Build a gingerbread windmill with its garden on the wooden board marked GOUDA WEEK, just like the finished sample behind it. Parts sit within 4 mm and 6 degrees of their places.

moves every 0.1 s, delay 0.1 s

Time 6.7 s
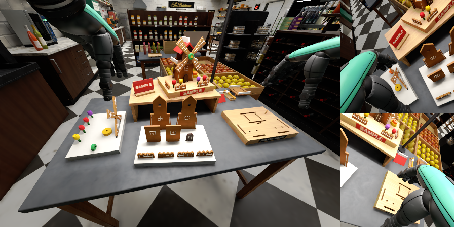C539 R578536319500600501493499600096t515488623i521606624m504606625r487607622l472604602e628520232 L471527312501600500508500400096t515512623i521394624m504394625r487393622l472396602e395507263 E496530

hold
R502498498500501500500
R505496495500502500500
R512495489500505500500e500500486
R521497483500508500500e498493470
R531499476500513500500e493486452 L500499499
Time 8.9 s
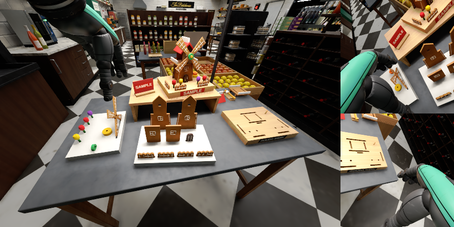C539 R620539288500600501557499582096t515488623i521606624m504606625r487607622l472604602e616520188 L471527312501600500508500400096t515512623i521394624m504394625r487393622l472396602e395507263 E496530

B505480495
B508470492
B510460489
B513451487
B514444485
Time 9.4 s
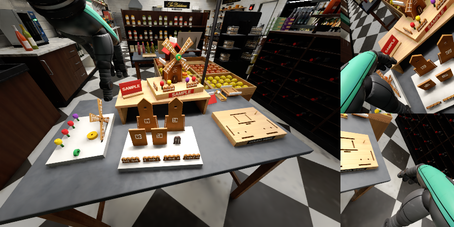C539 R620538288501600501557498582096t515488623i521606624m504606625r487607622l472604602e616520188 L471527312501600501508500400096t515512623i521394624m504394625r487393622l472396602e396507263 E496530

B516439483
B516436482
B517433482
R500500500 B517432481
B517433481
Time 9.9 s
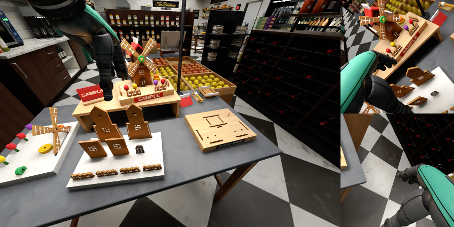C539 R620539288501600501557499582096t515488623i521606624m504606625r487607622l472604602e613520187 L471527312501600500508500400096t515512623i521394624m504394625r487393622l472396602e392507261 E496530

B516436482
B515440484
B514446486
B512453487
B510462489
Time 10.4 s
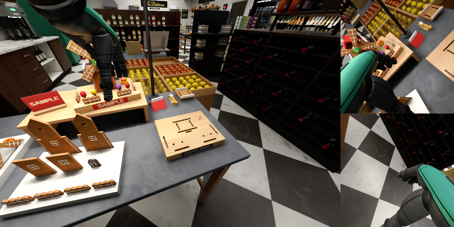C539 R620539288500600501557499582096t515488623i521606624m504606625r487607622l472604602e615520188 L471527312501600500508500400096t515512623i521394624m504394625r487393622l472396602e395507263 E496530

B508472492
B505482496
hold
hold
hold
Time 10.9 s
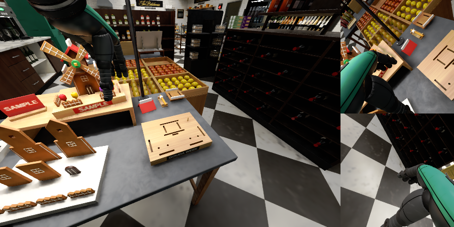C539 R620539288500600501557499582096t515488623i521606624m504606625r487607622l472604602e615520188 L471527312500600500508500400096t515512623i521394624m504394625r487393622l472396602e395507263 E496530

hold
hold
hold
hold
hold
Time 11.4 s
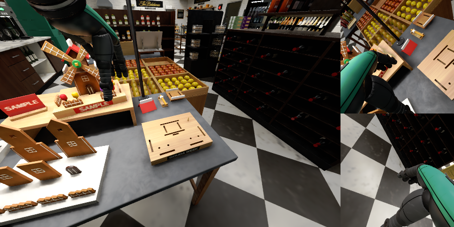C539 R620539288500600501557499582096t515488623i521606624m504606625r487607622l472604602e615520188 L471527312501600500508500400096t515512623i521394624m504394625r487393622l472396602e395507263 E496530

hold
Lr500502500
Li501500500m501500500r500520501l501508504
Li502500500r501552487l503537506
Li502500500m502500500r502561457l507561486
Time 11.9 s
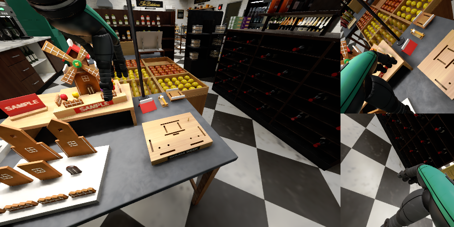C539 R620539288500600501557499582096t515488623i521606624m504606625r487607622l472604602e616520188 L471527312501600500508500400096t515512623i522395624m505394625r488408623l473402605e395507263 E496530

Lr502539448l506551460
Lr502512463l504524457
Lr501501489l500503476
Lr500500498l500500492
L499500500t500498501i500506501m500503500r500500497l500500495
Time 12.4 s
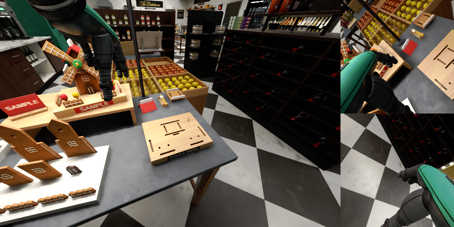C539 R620539288500600501557499582096t515488623i521606624m504606625r487607622l472604602e616520188 L471527312501600500508500400096t515512623i523394624m506394625r490460570l479461564e395507263 E496530

L493499499t500492501i500511501m500508500
L486499498t500489501i501514500m500512500
L474501496t500487501i501512500m500512500
L462506495500499500500t500488500i500505500m500512500
L450510494t500495500i500503500m500505500
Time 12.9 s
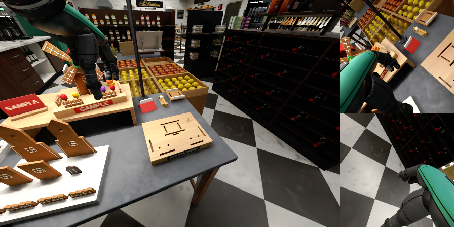C539 R620539288500600501557499582096t515488623i521606624m504606625r487607622l472604602e616520188 L463528311501600501508501400074t515499625i524412625m506408625r490460566l478461560e391510259 E496530

L442511492500498500500t500496500i500502500m500504500
L439512492t500494500i500505500m500503500r500500499l501499499
L439513492499498500500t500498500i500501500m500502500r500499500
L439513492499498500500
L439513491500497500500
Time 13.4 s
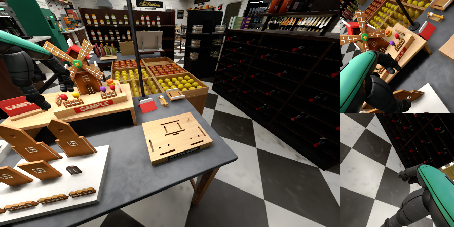C539 R620539288500600501557499582096t515488623i521606624m504606625r487607622l472604602e616520188 L433534307501600500511500401062t515491625i524415625m506414625r490460566l479460559e377524238 E496530

L439513491500497501500
L439513491500497501500
L439514492500497501500
L439515492500497500500e502517465
L439517492500497500500e503516471
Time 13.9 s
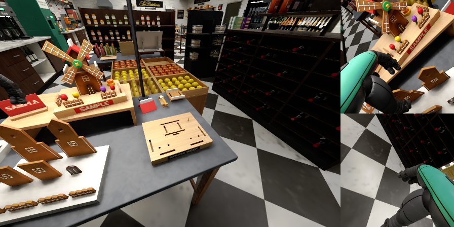C539 R620539288500600501557499582096t515488623i521606624m504606625r487607622l472604602e616520188 L401541303501600501516500401063t515492624i524414625m506414625r490459566l479460559e374535213 E496530

L440517492e504513475
L440517492500497501500e504509479
L440518491500497501500e504507483
L440518492500497501500e503506487
L440518492e502503492
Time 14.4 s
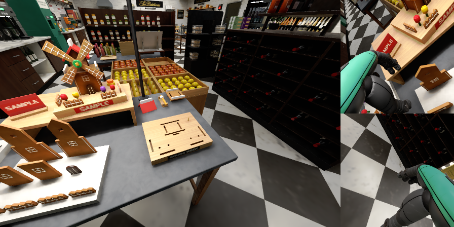C539 R620539288500600501557499582096t515488623i521606624m504606625r487607622l472604602e616520188 L369550299501600501521501402063t515492624i524414625m506414625r490459566l479460559e376541201 E496530

L440518491500498501500e501502495
L440518490500497501500e500501499
L442520490e499500502
L445523490500498501500e499500504
L454531491e499500502
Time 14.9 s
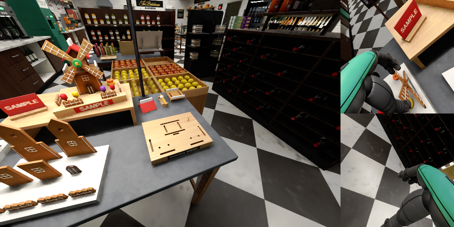C539 R620538288500600501557499582096t515488623i521606624m504606625r487607622l472604602e616520188 L341559294501600501524500403063t515492624i524414625m506414625r490459566l479460559e377542199 E496530

Re501500500 L464538492e500503501
L475544494
L485546497
L492544498
L497536499
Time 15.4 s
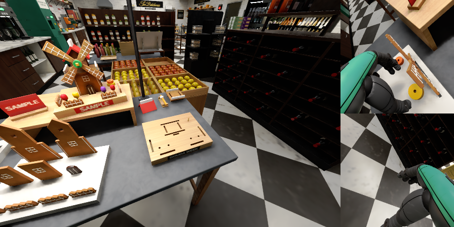C539 R620539288500600501557499582096t515488623i521606624m504606625r487607622l472604602e616520188 L323582290500600500525500403063t515492624i524414625m506414625r490459566l479460559e376543200 E496530

L499527500
L500518500
L501509500
hold
hold
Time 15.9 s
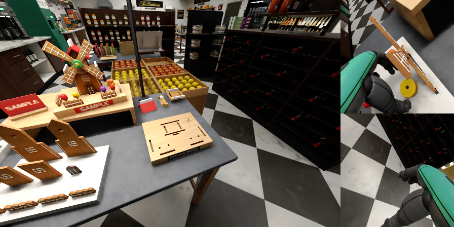C539 R620539288500600501557499582096t515488623i521606624m504606625r487607622l472604602e616520188 L322593290500600501525501403063t515492624i524414625m506414625r490459566l479460559e377543200 E496530

hold
hold
hold
L500499501
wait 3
L500509499t500496500i500505500m500505500l500501500
L499518499501499499500
